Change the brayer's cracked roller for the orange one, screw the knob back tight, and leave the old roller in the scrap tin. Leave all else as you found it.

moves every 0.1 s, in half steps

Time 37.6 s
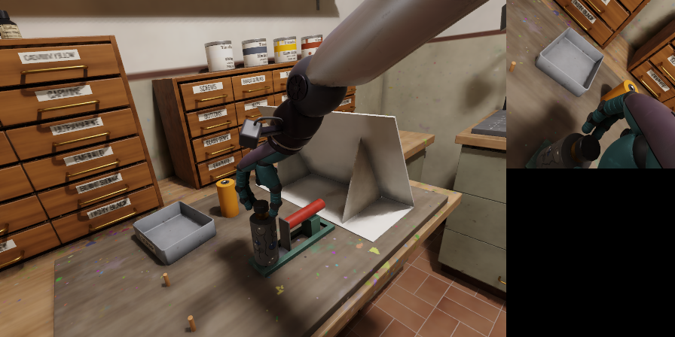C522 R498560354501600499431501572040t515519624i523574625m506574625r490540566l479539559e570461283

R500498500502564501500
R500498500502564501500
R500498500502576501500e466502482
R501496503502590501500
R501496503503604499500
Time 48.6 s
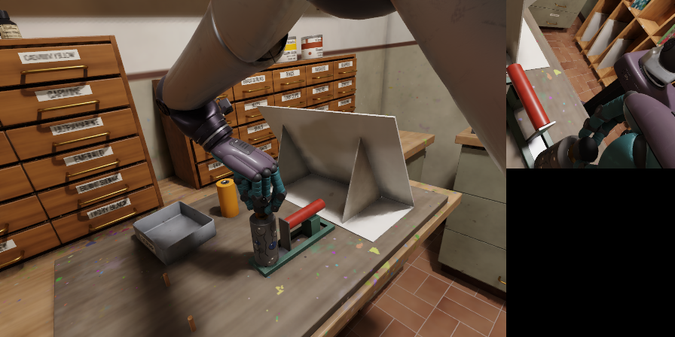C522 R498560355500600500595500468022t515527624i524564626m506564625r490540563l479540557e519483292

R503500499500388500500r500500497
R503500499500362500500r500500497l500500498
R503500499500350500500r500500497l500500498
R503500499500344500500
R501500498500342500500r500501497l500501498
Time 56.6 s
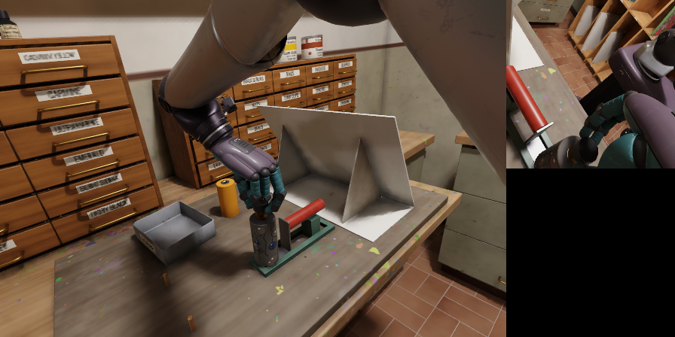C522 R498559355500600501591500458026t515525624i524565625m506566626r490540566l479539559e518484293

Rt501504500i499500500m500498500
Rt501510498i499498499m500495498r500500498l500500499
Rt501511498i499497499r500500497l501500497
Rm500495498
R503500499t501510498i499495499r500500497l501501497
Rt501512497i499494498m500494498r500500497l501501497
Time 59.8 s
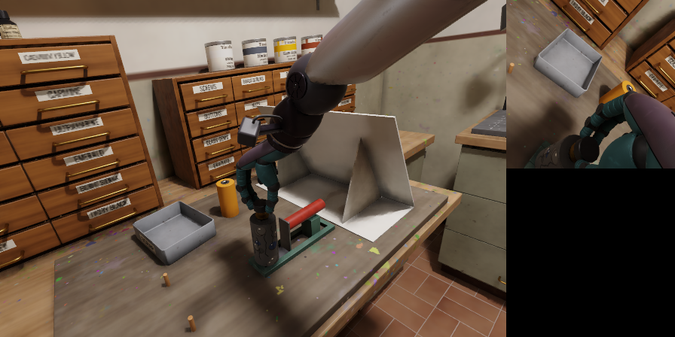C522 R498559354501600500426500567022t514528624i524565625m506565625r490543556l478542551e570461282

R502502501499434502500
R502502501499422502500
R500502500498406503500e499508564
R500502500498392503500
R500502500498374503500
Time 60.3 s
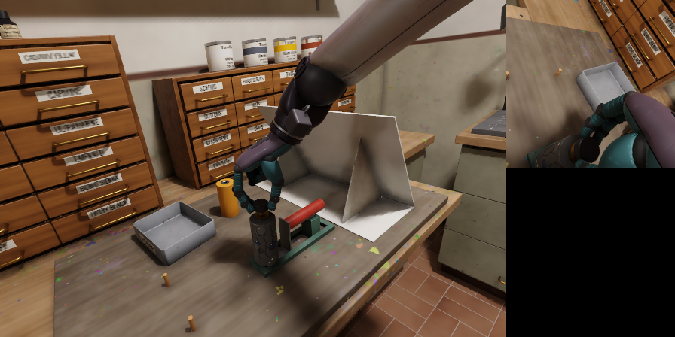C522 R498559354502600501401501516022t514528624i524565625m506565625r490543556l478542551e570462291

R500502500498360503500
R501502498496350502500
R503502499496346502500
R503502499497344501500
R503502499497342501500
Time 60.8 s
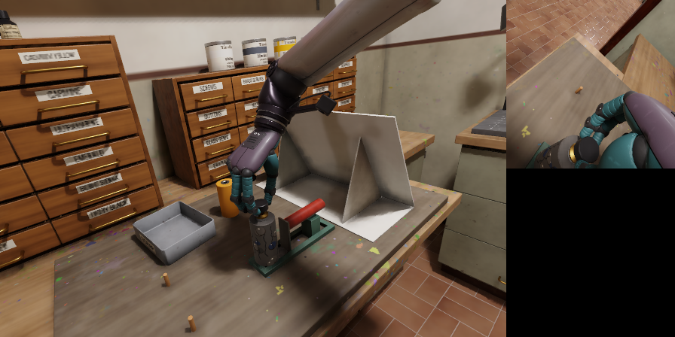C522 R498559354500600502433501426022t514528624i524565625m506564625r490543556l478542551e565469313

R503502499497342501500
R503502499497346498500
R503502499497356498500
R501502498497374498500t501511497i499495499m500495498
R501502498497404498500t500503500i500499500m500499500
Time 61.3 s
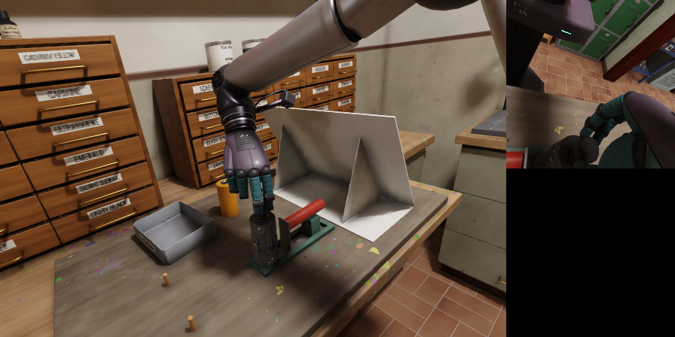C522 R498559355499600501522501403023t515527624i523565625m506564625r490543556l478542551e554480328

R501502498498436499500t500499500i500502500m500502500
Rt499497500i500504500m500504500
Rt499494500i500507500m500508500r500499501l500500501
Rt500493500i500508500m500508500r500498504l500498504
Rt500495500i500504500l500499503
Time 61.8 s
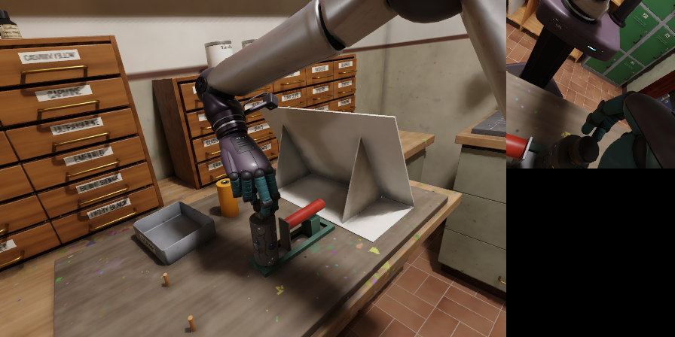C522 R498560354500600500542500409038t514520624i524573625m506573625r490542558l478540553e551482329

Rt501498500i500502500r500499506l501498505
Rt501500500m501500500l500500503
R503498499500508500500r500500502l500500503
R503498499500532500500t500501500r500500502l500500502
R504498501500564500500r500500502e519484489
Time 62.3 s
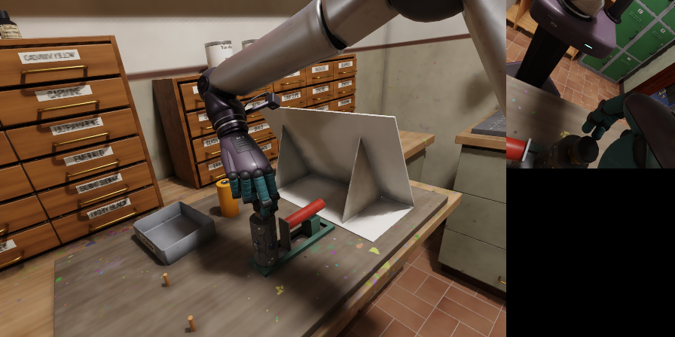C522 R498560354500600500538500408040t515519624i524574625m507574625r490541563l478540557e551482329

R504498501500600500500l501500501
R503498499500628500500r500500502l501500501
R503496499500644500500
R503496499500652500500r500499501
R503496499499656502500l500499501
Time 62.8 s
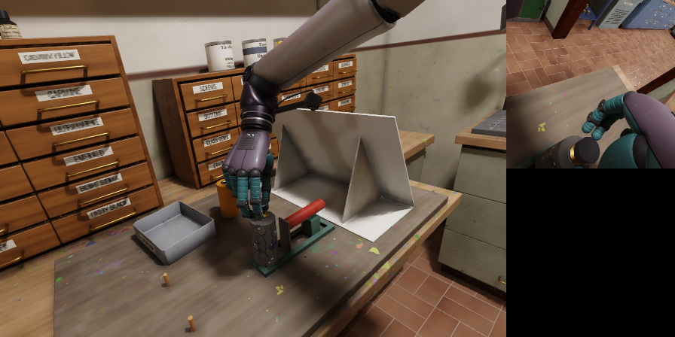C522 R498560354501600501461501408039t515520624i524574625m507573625r490541566l479540559e560474322

R503498499499658502500
R504498501501658503500
R504498501502656501500
R504498501502654501500
R504498501502648501500
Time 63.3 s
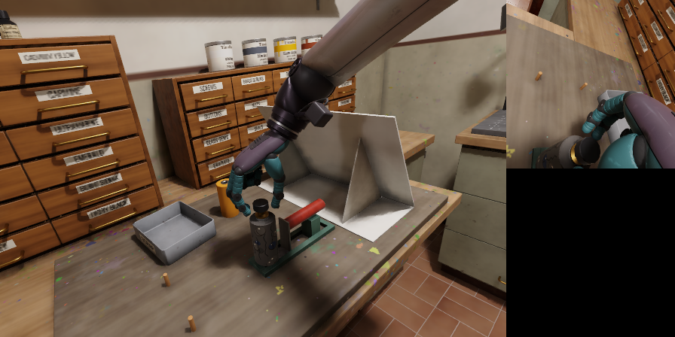C522 R498560354501600499400501497039t515520624i524574625m507573625r490540566l479539560e569464300

R504498501502626501500
R503498499503602502500
R501496498503582502500
R501498498503572502500e499494454
R501496498502568501500
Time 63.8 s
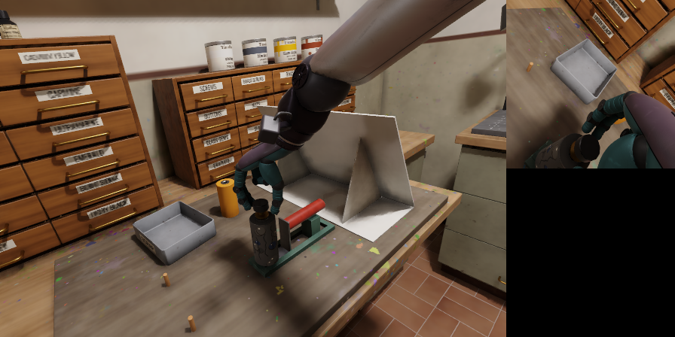C522 R498560354501600499419501559039t515520624i524574625m507573625r490540566l479539560e571461285

R499498497502566501500
R498496499502566501500e489498476
R500498500502564501500
R500496500502564501500
R502498501502574501500e467502485
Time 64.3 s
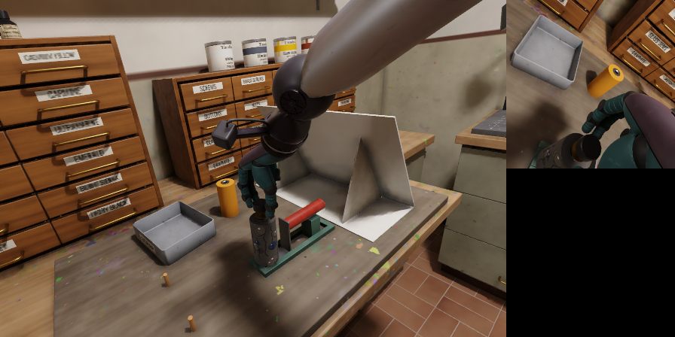C522 R498560354501600499451501587039t515520624i524574625m507573625r490540566l479539560e569461281

R501496503502590501500
R501496503502604501500
R501496503503622499500
R501496503503638499500
R502498501503648499500
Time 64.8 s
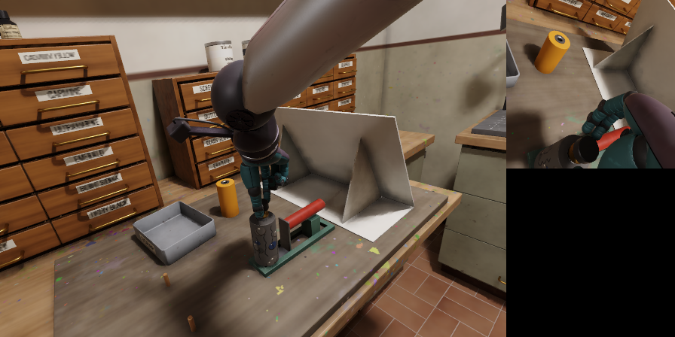C522 R498559355499600499523501597039t515520624i524574625m507573625r490540566l479539560e556462279

R501498498501654498500
R502500497501656498500
R501502496498656499500
R501502496498656499500
R501502496497656501500t500505500i500496500m500496500
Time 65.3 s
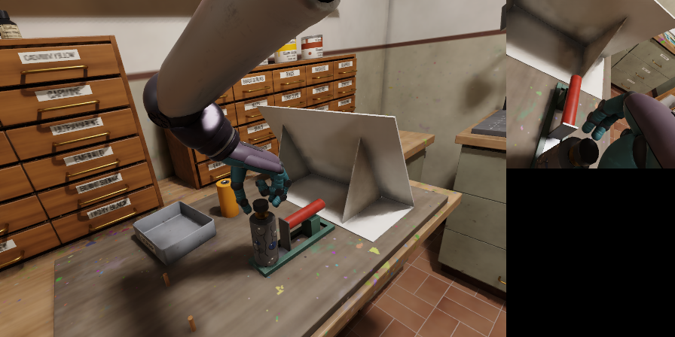C522 R498559355500600501596500529039t515520624i524574625m507573625r490540566l479539560e530473282

R501502496497648501500
R502502497497634501500t500505500i500496500m500495500
R501502498496596499500t500504500i500496500m500495500
Rt500504500i500496500m500495500
R501502498496524502500t500499500i500496500m500495500
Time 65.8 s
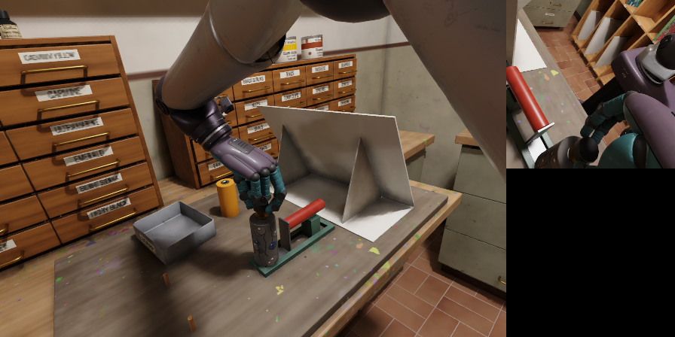C522 R498559355501600501592499460026t514526625i524567625m507566625r490540566l479539560e519483292

Ri500496500m500495500
R503500499i500496500m499500500
Rt501502499i500501500m500499499
R502500501499498502500t501509498i500499499m500497498r500500499l500501499
R503500499499484502500t501514497i499496499m500494498r500500497l501500497
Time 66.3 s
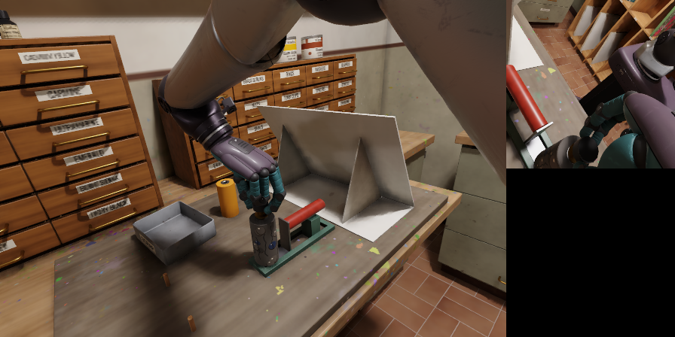C522 R498559354500600500591500458024t515526624i524565625m507565625r490540565l478539559e518483293

R503500499500464500500i499494499
R503498499500428500500t501511498m499494498r500500497l501501497
R503500499500392500500i499494498r500500497l501500497
R503500499500364500500m500494498l501500498
R503500499500350500500t500513497i499494498m500494498r500500497l500500498
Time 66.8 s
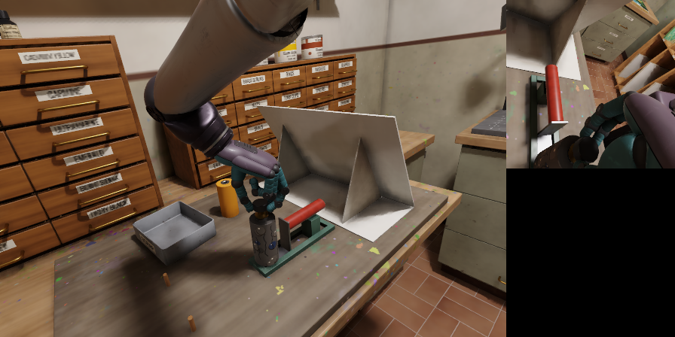C522 R498559355500600500599500515023t515527624i523565625m506564625r490540561l480539555e524478286

R503498499500344500500t500515496i499493498m500493497l500500498
R501500498500344500500t501516495m500492497r500501497l500500498
R501500498501344498500l500501498
R501500498502344501500
R502500497502344501500t500516496r499501499
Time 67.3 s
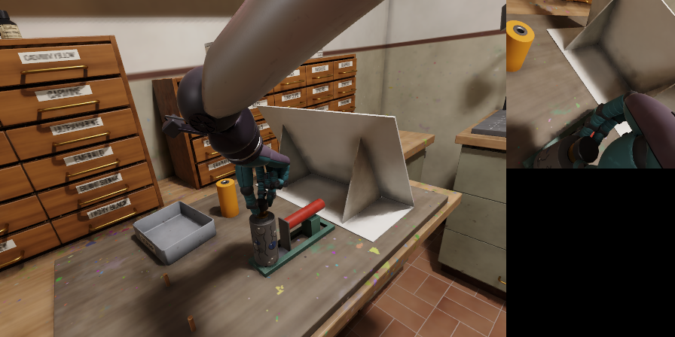C522 R498559355500600499537501593022t515527624i523565625m506563625r490541558l479540552e547465279

R502500497502348501500
R502500494502368501500i499492498r500501499l500501499
R501500496502394501500
R502500497501414503500
R501500498501426503500r499501499
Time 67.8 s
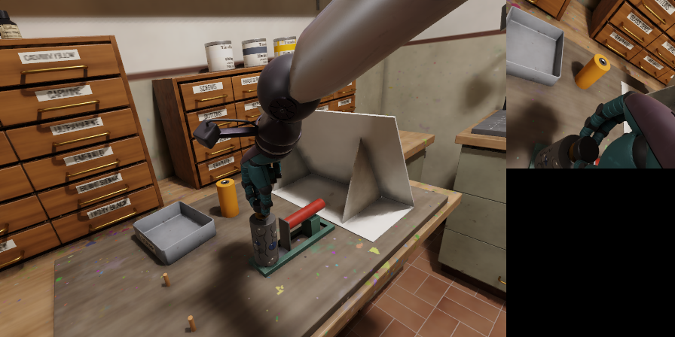C522 R498559354501600499459501591022t515527624i524565625m506564625r490542556l478541551e566461280

R503500499501432503500e530500513
R503500499502434501500
R504502501502436501500
R502502501499436502500e510500525
R502502501499436502500
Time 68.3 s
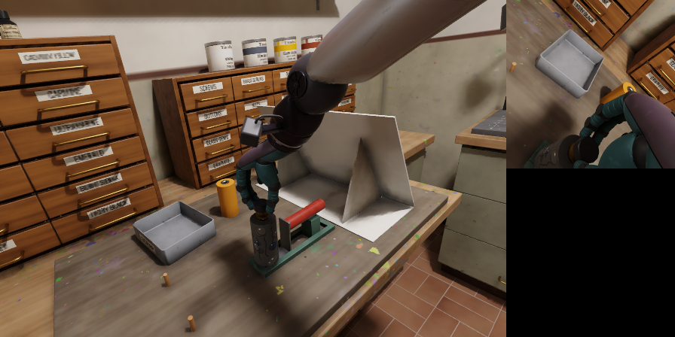C522 R498559354501600500424501565022t515527624i524564625m506563625r489542556l478541551e570461282

R502502501499432502500
R500500500498418503500e499506552
R500500500498404503500
R500500500496386502500
R500500500498370503500
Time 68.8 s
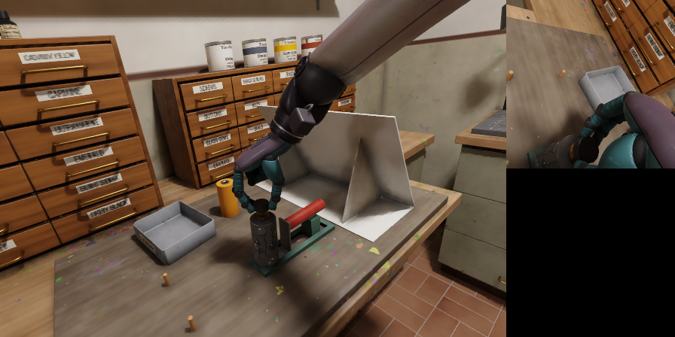C522 R498559354502600501401502511022t515527624i524564625m506563625r489542556l478541551e569462291

R500500500496356502500
R503500499496348502500
R503500499496344502500
R503500499496344502500
R503500499496344499500
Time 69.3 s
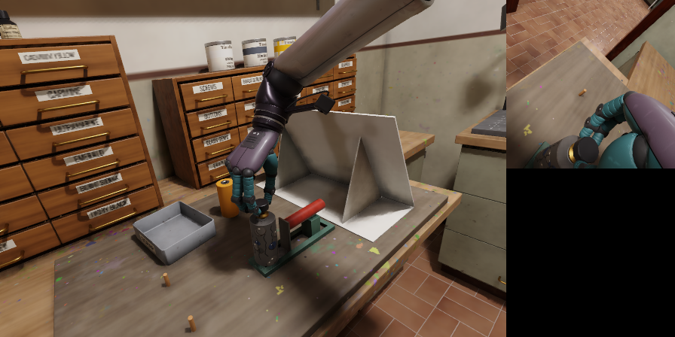C522 R498559355500600502438501422022t515527624i524564625m506563625r489542556l478541551e564469314

R504500501496344499500
R504500501497350498500
R504502501497358498500
R503500499497382498500t500508498i500497499m500496499
R503500499497414498500t501500500i500499500m500499500
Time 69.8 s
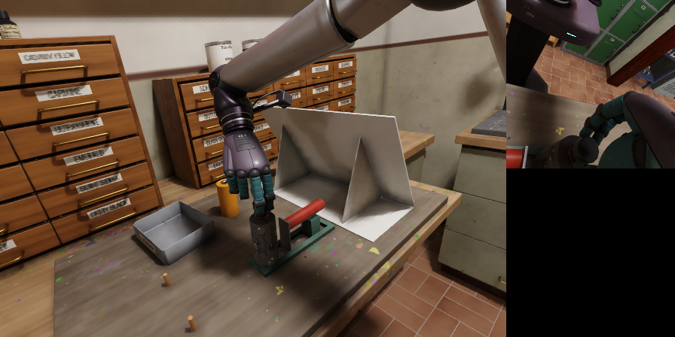C522 R498559354499600501520501402022t515527624i524564625m506563625r489542556l478541551e553480328

R503500499498448499500t500498500i500502500m500502500
Rt500496500i500504500m500504500
Rt499493500i500508500m500510500r500499502l500499501
Ri500507500m500510500r501497503l501497503
R503500499501498498500t500497500m500506500r500499506l501498505
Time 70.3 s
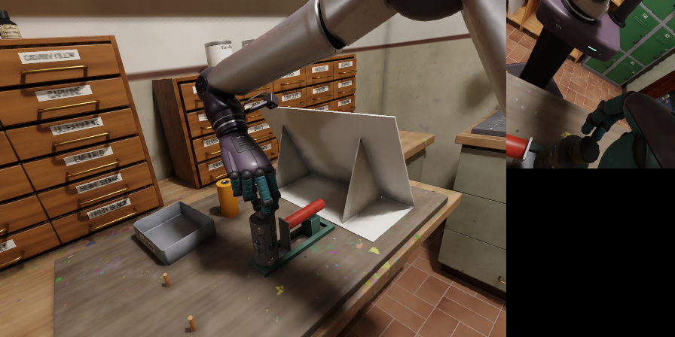C522 R498559355500600500542500409039t515519624i524573625m506574625r490540558l478539553e550482329

Rr500499504l500499503
Rt500501500r500500503l500500502
Rr500500502l500501503
R503498499500514500500r500500502
R503496499500540500500r500500502
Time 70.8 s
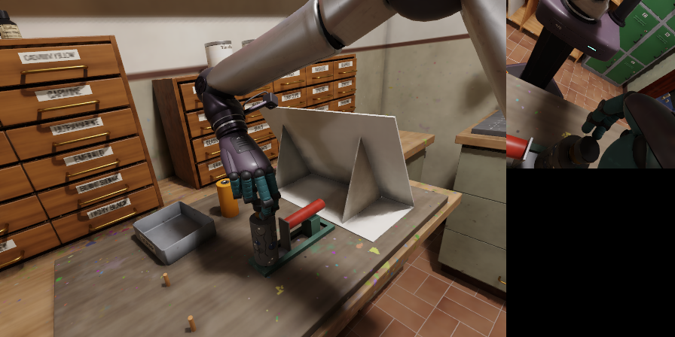C522 R498559355500600500540500408039t515520624i524574625m506574625r490540563l478540558e550482329

R503496499499576502500r500500502l500500501
R503498499499610502500r500500502
R503498499499636502500r500500502e555454457
R503498499500648500500l501500501
R503496499500654500500
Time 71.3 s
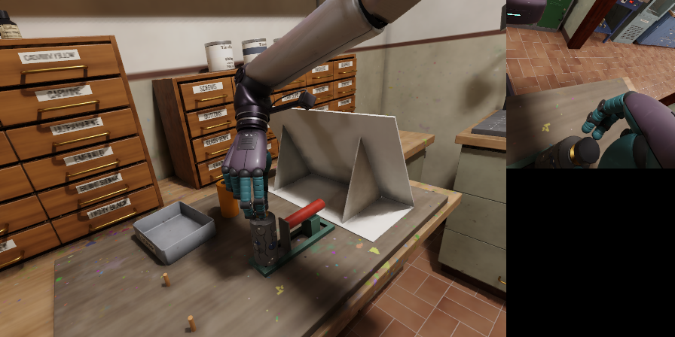C522 R498559354501600500465501406039t515520624i524574625m506574625r490540566l479540559e558476324

R503496499499656502500l501499501
R503496502501658503500
R503498502501658503500
R504498501502658501500
R504498501502654501500
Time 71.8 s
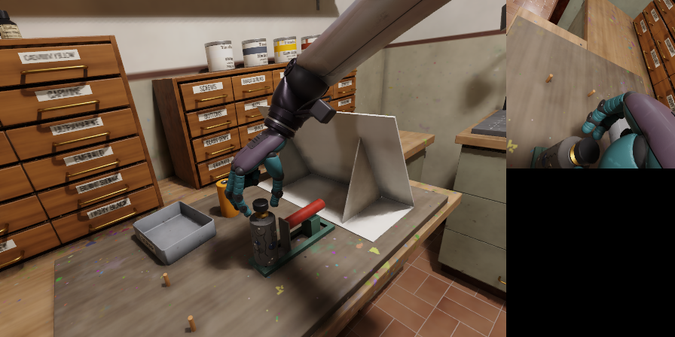C522 R498559354501600500401501483039t515520624i524574625m506574625r490540566l479539560e567465303

R506498499502642501500
R504498501502618501500
R503498499503594502500
R503498499503580502500
R501496498503572502500e498496456
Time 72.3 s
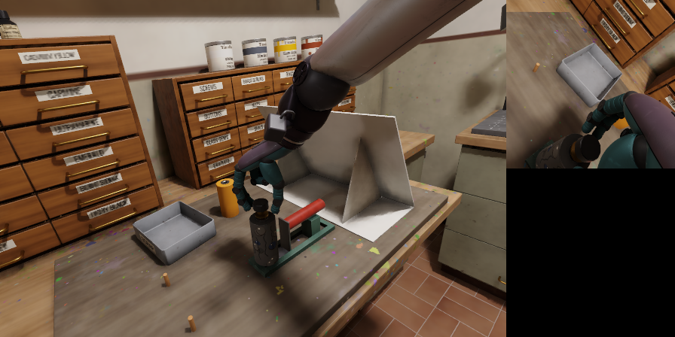C522 R498560354501600499416501554039t515520624i524574625m506574625r490540566l479539560e571461286

R501496498502568501500
R498496499502566501500
R500496500502566501500
R500496500502566501500e484502480
R502498501502568501500
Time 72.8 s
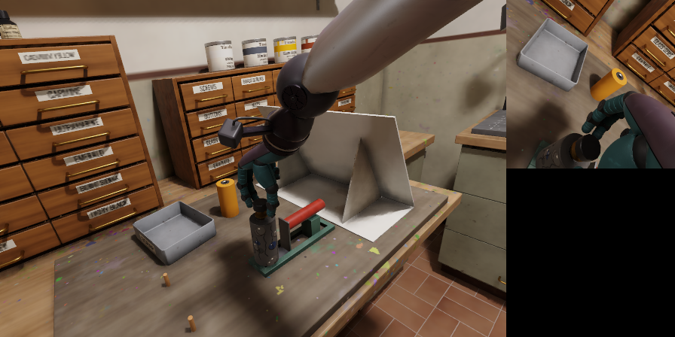C522 R498560354501600499446501584039t515520624i524574625m506574625r490540566l479539560e570461281

R502498501502580501500
R501496503502594501500e448506487
R501496503503608499500
R501496503503626499500
R502496501503640499500
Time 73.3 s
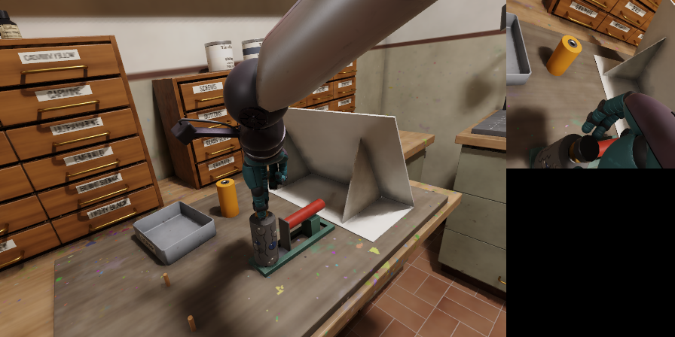C522 R498559354500600499501501600039t515520624i524574625m506574625r490540566l479539560e559462279

R502498501503650499500
R501498498501654498500
R501500496501656498500
R501502496498658499500
R501502496498656499500
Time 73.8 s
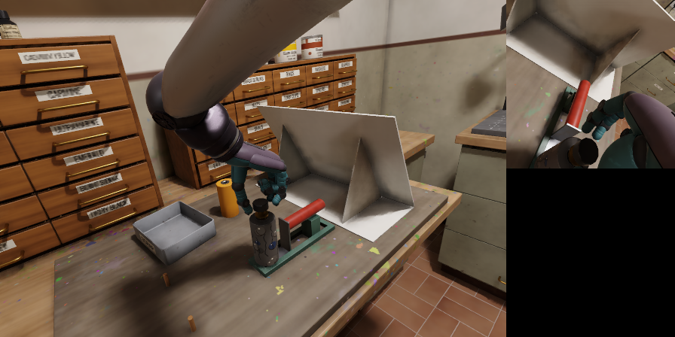C522 R498559355500600501591500542039t515520624i524574625m506574625r490540566l479539560e534471281

R501502496497654501500t500505500i500496500m500495500
R499502497497644501500
R499502497497624501500i500496500
R501502498496584502500t500504500i500496500m500495500
Rt500504500i500496500
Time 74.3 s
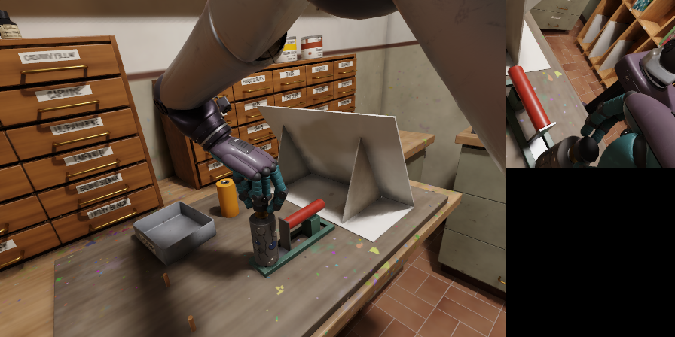C522 R498559355501600501593500462028t515525624i524568625m506568625r490540566l479539560e519483291

R503500499496518502500t500504500i500496500m500496500
R503500499t500499500i500496500m500495500
Ri500501500
Rt501506499i500499500m500499499
R501500498499494502500t501514497i499497499m500498498r500500497l500500498
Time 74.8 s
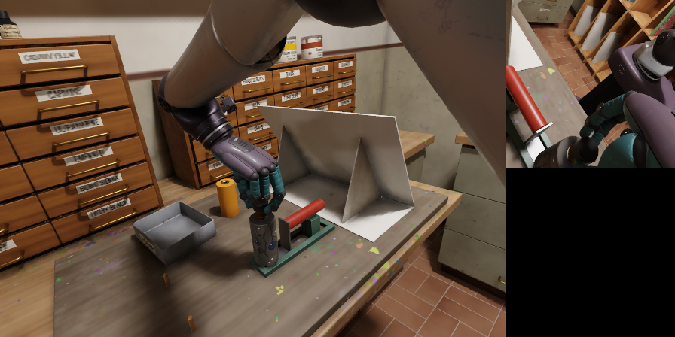C522 R498559354500600500591500458025t515526624i524566625m506565625r490540566l479539560e518484293

R503500499500480500500t501514497i499495499m500497498l501500497
R503500499500454500500t501511498r500500497
R503500499500418500500t501511497i499494498m500494498r500500497l501500497
R503500499500386500500r500500497
R504500501500364500500t501513496r500500497l500500498
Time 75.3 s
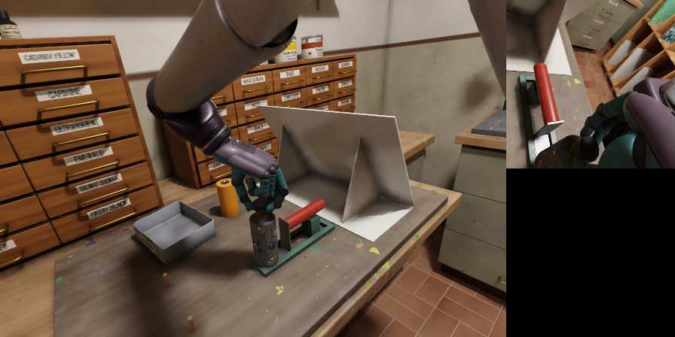C522 R498559355500600500600500501023t515527624i523565625m506565625r490540561l479539555e522480288

R503498499500354500500t501515496i499494498m500494498r500500497l500500498
R503498499500350500500t501517495i499493498l500500498
R503500499501348498500r500501497l500501498
R503500499501348498500m500494498l500501498
R501500498502348501500
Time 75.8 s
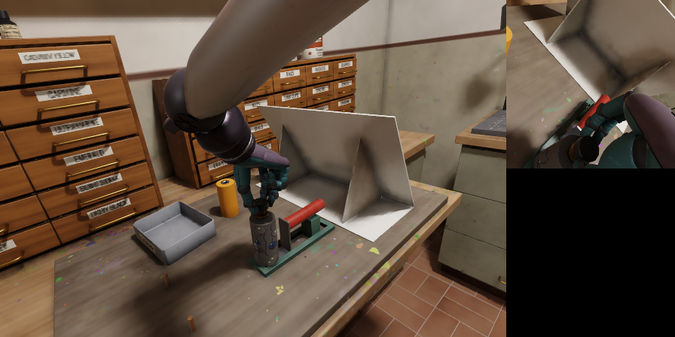C522 R498559355500600499553500585022t516528624i523565625m506565625r490540557l479540552e542467279

R502500497502350501500
R502500497502356501500t500516496r499501499l500501499
R502500497502376501500
R502500497502396501500
R501500498501412503500m500493497r500502499l500501500
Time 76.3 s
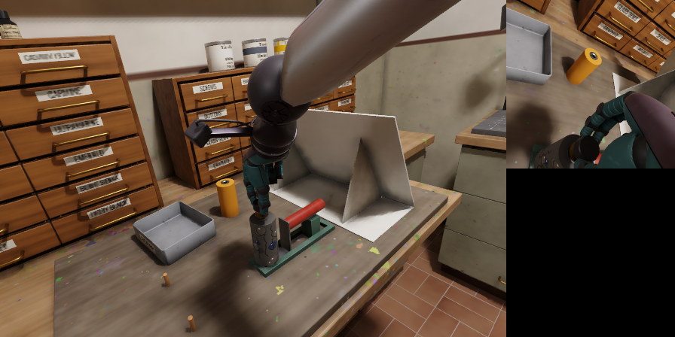C522 R498559354501600499469501595022t515528624i523566625m506565625r490541556l478541551e564461279

R501500498501422503500
R502500501501428503500e528498516
R503500502502434501500
R503500502500436500500
R503500502499436502500
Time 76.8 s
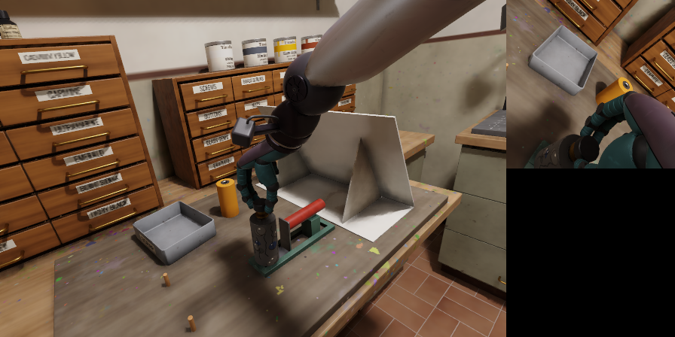C522 R498559354501600500429501571022t515528624i523566625m506565624r490543556l478542551e570461281

R500500500499432502500e504502534
R500500500498424503500
R500500500498416503500
R500500500498404503500
R498500499498386503500
